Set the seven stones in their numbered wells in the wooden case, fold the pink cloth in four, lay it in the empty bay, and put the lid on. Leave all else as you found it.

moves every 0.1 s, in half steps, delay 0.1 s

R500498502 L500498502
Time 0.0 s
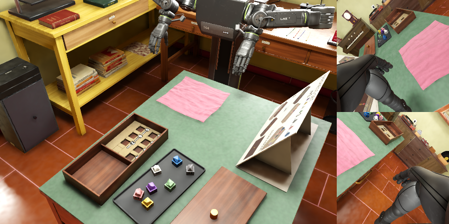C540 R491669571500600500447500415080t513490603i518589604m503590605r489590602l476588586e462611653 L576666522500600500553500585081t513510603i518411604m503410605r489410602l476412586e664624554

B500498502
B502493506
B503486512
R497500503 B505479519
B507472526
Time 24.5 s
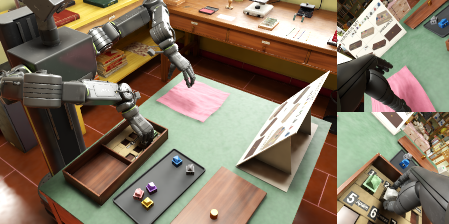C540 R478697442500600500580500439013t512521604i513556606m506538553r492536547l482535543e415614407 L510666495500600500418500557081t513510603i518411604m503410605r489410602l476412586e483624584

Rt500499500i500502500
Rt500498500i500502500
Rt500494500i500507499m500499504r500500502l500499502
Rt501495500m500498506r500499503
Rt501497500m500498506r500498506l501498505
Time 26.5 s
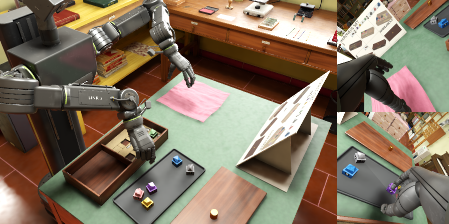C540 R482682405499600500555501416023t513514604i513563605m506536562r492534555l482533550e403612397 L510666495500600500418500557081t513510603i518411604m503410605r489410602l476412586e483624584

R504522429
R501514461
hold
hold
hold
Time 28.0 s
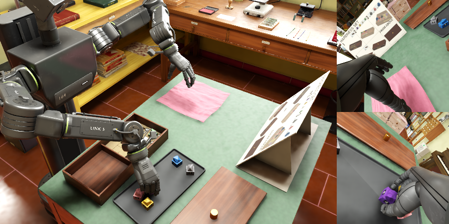C540 R486698389500600500554500416023t513514604i513563605m506536562r492534555l482533550e404625392 L510666495500600500418500557081t513510603i518411604m503410605r489410602l476412586e483624584

Rt500508500i500492500
Rt500512500i500489500
Rt500511500i501489500
Rt500502499i500498499
Rt501507497i502492497m500500499r500500499l500500499
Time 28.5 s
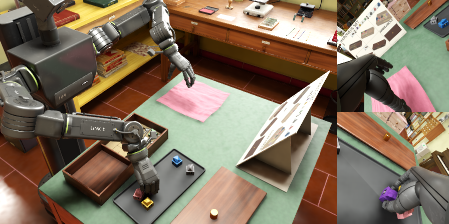C540 R486698389500600500554500416012t513521605i512557606m506536562r492534555l482533550e404625392 L510666495500600500418500557081t513510603i518411604m503410605r489410602l476412586e483624584

Rt501514495i502486495m500500497r500500497l500500498
Rt502517495i503484495l501500498
R498496500t501517495i502484495m500500497l501500498
R498480500m500500497r500500498l501500498
R496458501t502517495r500500498l500500498
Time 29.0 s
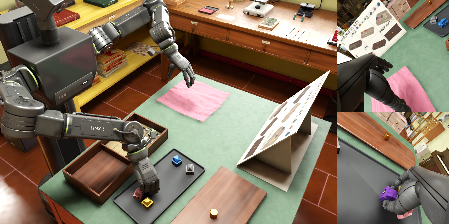C540 R486698389500600500554500416011t513522604i513556605m506536558r492534553l483533548e404625392 L510666495500600500418500557081t513510603i518411604m503410605r489410602l476412586e483624584

R492426508m500500497r500500498l500500498
R485404519500498500500e478450505
R472408541500490500500m500500497r500500498l500500498
R459430564500478500500
R445460588500470500500
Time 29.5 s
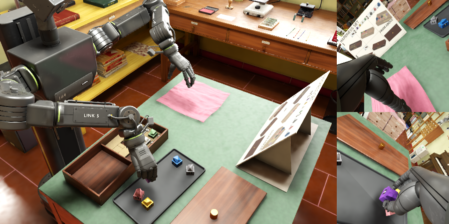C540 R483682394501600500557499418011t513522604i513556605m506536554r492534549l482533545e398617392 L510666495500600500418500557081t513510603i518411604m503410605r489410602l476412586e483624584

R435482602500464500500m500501499r500501498l500501499e461472493
R431494613500462500500e466476494
R428502615500462502500e474480498
R432510608502464502500e482488498
R440522593502468502500e492498498
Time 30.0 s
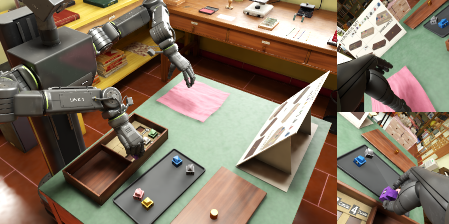C540 R471680413501600499574498432012t513522604i513556605m506537553r492535548l482534544e392612391 L510666495500600500418500557081t513510603i518411604m503410605r489410602l476412586e483624584

R458536566502478500500m500501500r499501499l500501499e505508497
R474546541
R487538520
hold
hold
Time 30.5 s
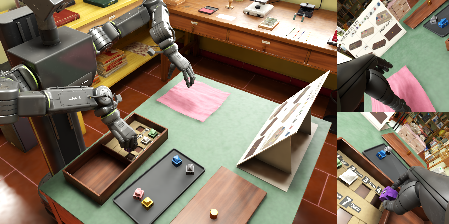C540 R465687424501600499581499442012t513522604i513556605m506538553r491535547l482535543e393614391 L511666495500600500418500557081t513510603i518411604m503410605r489410602l476412586e483624584

R496502501
hold
hold
R498514500500498500500
R498530500
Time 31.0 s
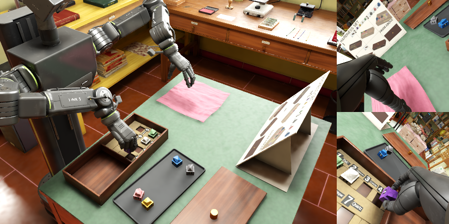C540 R465688424501600500581499442012t513522604i513556605m506538553r491535547l482535543e393614391 L510666495500600500418500557081t513510603i518411604m503410605r489410602l476412586e483624584

R498538502
R498538502
R498534502
R496530499
R496522499
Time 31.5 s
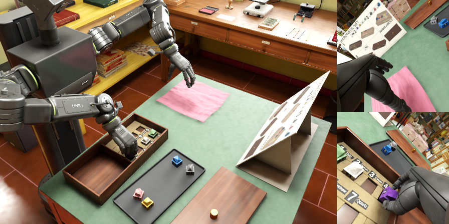C540 R465695424501600500582499442012t513522604i513556605m506538553r491535547l482535543e395618390 L510666495500600500418500557081t513510603i518411604m503410605r489410602l476412586e483624584

hold
hold
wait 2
Rt501512497i502487496r500501500
Rt500504499i501496499r500501500
Rt500499500i500501500r500499500
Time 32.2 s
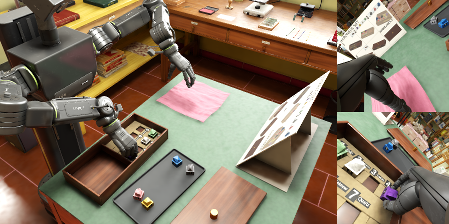C540 R465697424501600500582499442012t513523604i512556605m506538553r491535547l482535543e396620390 L510666495500600500418500557081t513510603i518411604m503410605r489410602l476412586e483624584

Rt500498500i500501500r500499500
Rt500498500i500501500
Rt500498500i500502500
Rt500495500i500504500m500500501r500500501l500500501
Ri500505500m500499504r500498502l500499503
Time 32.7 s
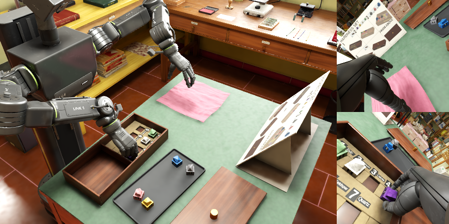C540 R465697424501600500582499442016t513520604i512559605m506538553r491535547l482535543e396620390 L510666495500600500418500557081t513510603i518411604m503410605r489410602l476412586e483624584

Ri500503500m500498506r500499505
Rt500498500m500499506l501499505
R498496500m500500505r500500503l500500503
R498478500m499500504r500500502l500500503e495482505
R498454498r500500502
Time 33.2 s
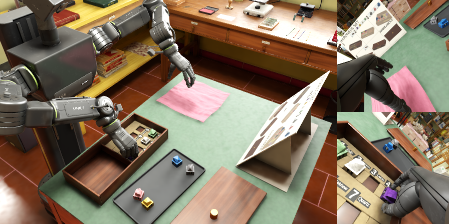C540 R465697424501600500582499442022t513516604i512563605m506537560r491534552l482533547e396620390 L510666495500600500418500557081t513510603i518411604m503410605r489410602l476412586e483624584

R502426492500502500500
R504408482500506500500r500500502
R505422479500518500500l501500501
R505450477500530500500e498470516
R505476477500540500500r500500501e517468526
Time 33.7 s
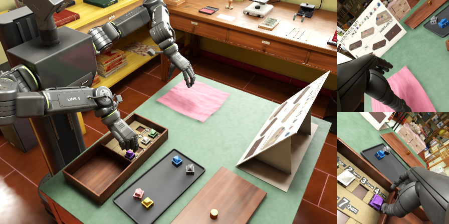C540 R465684422501600500580499440022t512515604i512563605m505536562r491534555l482534549e391613390 L510666495500600500418500557081t513510603i518411604m503410605r489410602l476412586e483624584

R506490475500546500500l500499501e527464535
R507494471500548500500e530460540
R507498469500550500500e532464540
R508498465500548500500e531474536
R508500465500548500500e531478536
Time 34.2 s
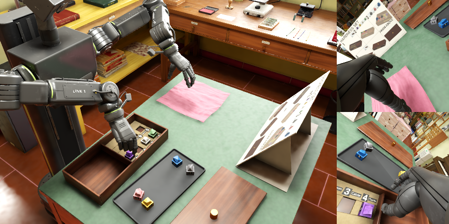C540 R467681416500600500556500417022t512515604i513563605m505536562r492534556l482533550e396605398 L510666495500600500418500557081t513510603i518411604m503410605r489410602l476412586e483624584

R509498463500548500500e531480536
R508500465500548500500e531486534
R508500465500548500500e533488534
R508500465498548500500e535490537
R508498465498548500500e536494533
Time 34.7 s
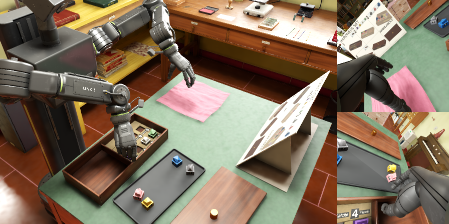C540 R469681410500600501529500404022t512515604i513563605m505536562r492534556l482533550e401602403 L510666495500600500418500557081t513510603i518411604m503410605r489410602l476412586e483624584

R508500465500548500500e536498533
R508500467500548500500e535506526
R507502471500548500500
R506502473500548500500
R507504471500546500500e532520513
